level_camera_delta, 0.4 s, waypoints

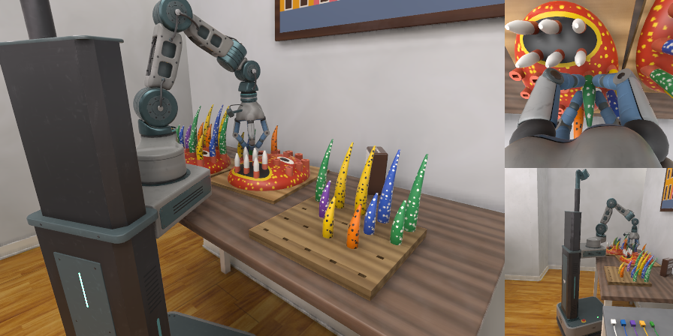R -11 274 1095, 3 100 4, -5 -4 100, 26, tips 0 -22 156, 22 0 156, 0 23 157, -23 0 157. Base. Camera 1203, -1 32 95, 100 3 0

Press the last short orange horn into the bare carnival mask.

R504436498497500502506t500497501i504500500m500503500r497500501 B500500500
